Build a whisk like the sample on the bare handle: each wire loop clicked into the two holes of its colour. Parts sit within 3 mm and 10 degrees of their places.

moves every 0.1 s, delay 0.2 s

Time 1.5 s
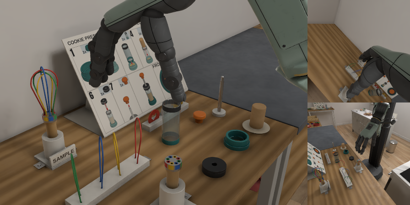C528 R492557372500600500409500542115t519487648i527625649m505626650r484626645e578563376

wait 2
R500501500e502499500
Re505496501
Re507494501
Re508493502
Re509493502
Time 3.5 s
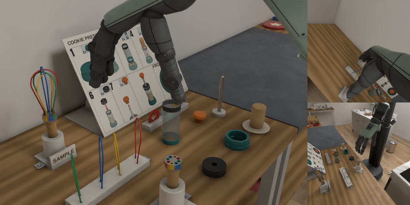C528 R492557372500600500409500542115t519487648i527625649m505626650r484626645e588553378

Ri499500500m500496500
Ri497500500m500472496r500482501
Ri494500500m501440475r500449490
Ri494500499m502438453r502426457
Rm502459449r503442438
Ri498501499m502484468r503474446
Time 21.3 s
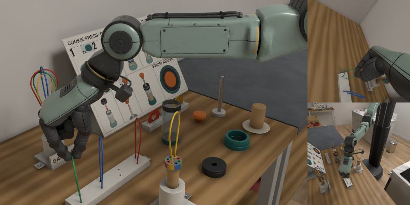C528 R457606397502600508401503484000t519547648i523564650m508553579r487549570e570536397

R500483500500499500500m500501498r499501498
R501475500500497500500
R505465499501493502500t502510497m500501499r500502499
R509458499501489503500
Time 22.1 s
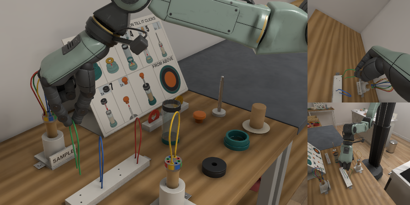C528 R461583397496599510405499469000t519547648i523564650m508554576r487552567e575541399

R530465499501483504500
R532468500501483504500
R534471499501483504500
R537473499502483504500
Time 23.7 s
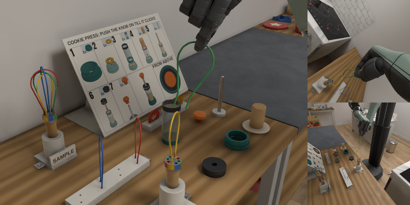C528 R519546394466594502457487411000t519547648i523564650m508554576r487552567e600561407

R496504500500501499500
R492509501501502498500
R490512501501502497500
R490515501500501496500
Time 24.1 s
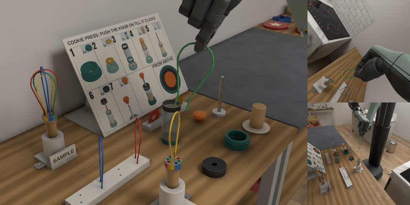C528 R518548394467594503456487411000t519547648i523564650m508554576r487552567e599561407

R488524500499500494500
R487532500500500492500
R488535500500500492500
R489533500500500492500
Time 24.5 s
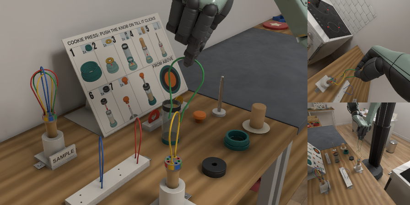C528 R514555394474596503455490411000t519547648i523564650m508554576r487552567e599561407

R492527500500500494500
R495520500500500496500
R498515500500500497500t503510497i501491497
R498510501500500497500
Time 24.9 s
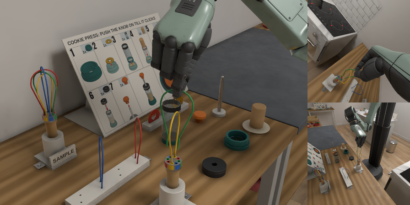C528 R510571394487599503454496411000t519547648i523564650m508554576r487552567e597560405

R499506501
R500502500
hold
hold
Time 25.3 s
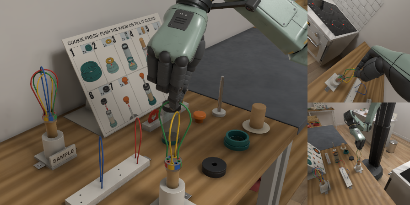C528 R509575394490599503454498411000t520548648i522564650m508554576r487552567e597560405

hold
R499500501500498499500
R499500501500496498500
R499500501500497498500
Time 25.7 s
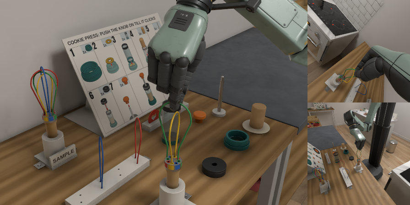C528 R509575394490599503454498411000t520548648i522564650m508554576r487552567e597560406

R500501501
R500502500
R500503500
R500503500
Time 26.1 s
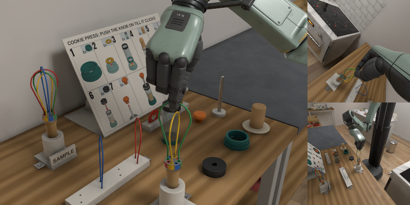C528 R509575395492600503457499410000t520548648i522564650m508554576r487552567e595559406

R500503500
R500503500
R500503500
hold
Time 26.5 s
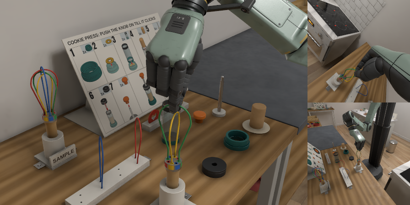C528 R509576395492600503457499410000t520548648i522564650m508554576r487552567e596559406

hold
hold
Rt501505499i501495499
Rt500501500i500499500
Rt500499500i500501500
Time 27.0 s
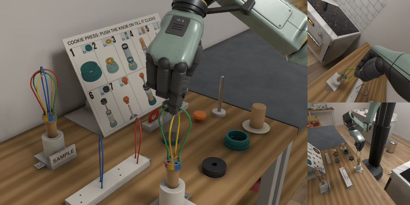C528 R509577395492600503457499410000t520548648i522564650m508554576r487552567e596559406

hold
Rt500499499i500501499
hold
Rt500495500i499505500m500500501r500500501
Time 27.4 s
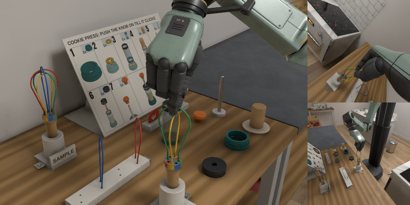C528 R509577395492600503457499410000t520546649i522566651m508554576r487552567e596559406

Rt500491501i498510500m500500502r500498506
Rt500488501i498512500m500499508
Rt500488500i499512500m500499505r500499506
Rt500488500i499511500m500499509r500499506
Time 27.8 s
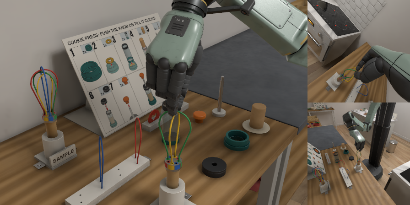C528 R509577395492600503457499410001t520542648i521570650m508554577r487551569e596559406

Rt500488500i499511500m500500506r500499506
Rt500488500i499511500m500500506r500499505
Rt500488500i499511500
Rt500488500i500511500m500500502
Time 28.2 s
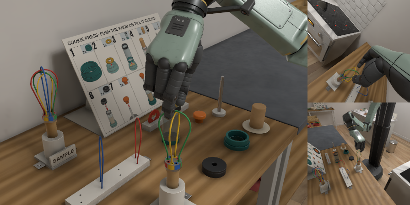C528 R509577395492600503457499410025t519525649i520587650m508552587r487549578e596559406

Rt500492500i500508500
hold
hold
hold
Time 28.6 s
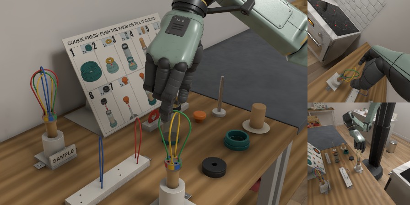C528 R509577395492600503457499410043t519513649i519598650m508553589r487549579e596559406

hold
R502502501499498500500
R504505503497494500500
R505508505494491499500
R505510507492488498500
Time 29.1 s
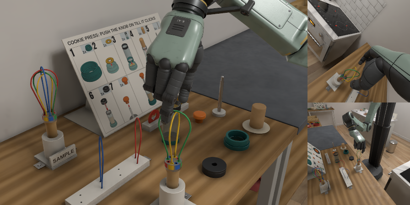C528 R510578395492600500461497408044t519512649i519600650m508553590r487549580e596559407

R505511506492488498500
R504511505494490498500
R503511503496493498500
R502512501
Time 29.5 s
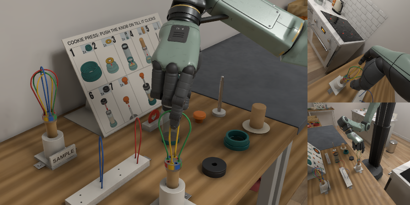C528 R512582397495599489476488404045t519512649i519600650m508553590r487549580e595558410

R501514500500499500500
R501515500
R501516500
R501520500
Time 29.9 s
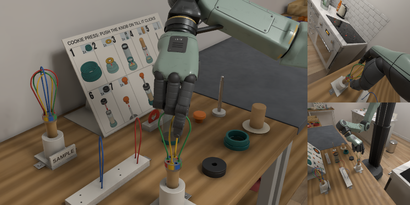C528 R512587397496599486481486403045t519512649i519600650m508553588r487549580e594557411

R500522500
Rm499499506
R501512500m499499508
R501497500m499499509
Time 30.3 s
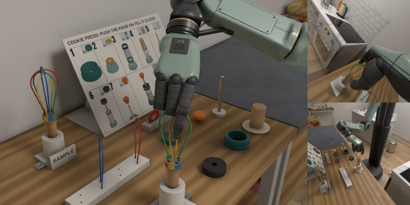C528 R512588397494599486481485403045t519512649i519600650m508553584r487549580e595557411

R500491500m500500507
R499493499
Rm500501499
Rm500500497
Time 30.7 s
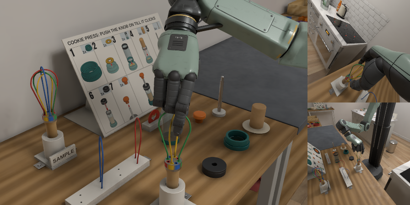C528 R512586398497599486480486403045t519512649i519600650m508552592r487549580e594557411

hold
hold
hold
hold
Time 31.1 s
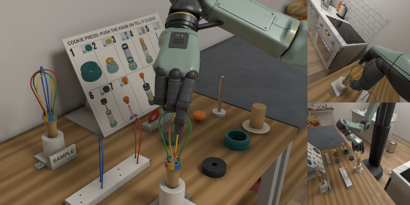C528 R513585397497599487480486403045t519512649i519600650m508552590r487549580e594557411

R501499500
hold
Rt500501500
R499493502500503500500t500504500i500496500
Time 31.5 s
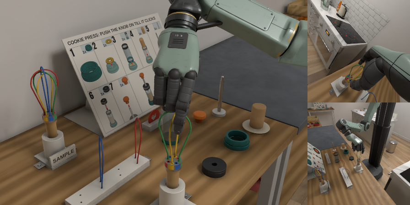C528 R513585397497599487480486403045t519512649i519600650m508552590r487549580e594557411

R497482504499507499500t500508500i500493500
R494477510499511498500t500510500i500490500
R489479517499515498500t500511500i500489500
R485487522499518498500t500511500i501489500
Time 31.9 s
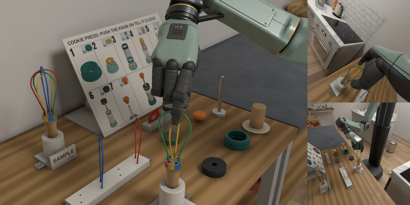C528 R512580399497599486473486405037t520517649i519595650m508552590r487549580e594556412

R484496525499518498500t500510500i501488500
R484502524499518498500t500510500i501492500
R485506523499518498500t500508500i500494500
R486509521499518498500t500504500i500496500
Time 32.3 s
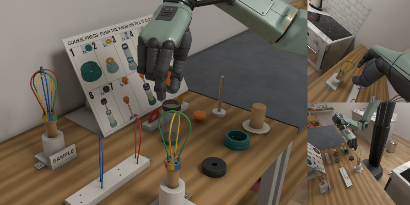C528 R504576410497599485445486418016t519531649i521580650m508552589r487549580e593554417

R487512521499518499500t500500499i500497499
R487514519499518499500t500504498i501493498m500500499r500500499
R487516519499519498500t500501500i500499500m500501500r500499500
R488518518500519498500
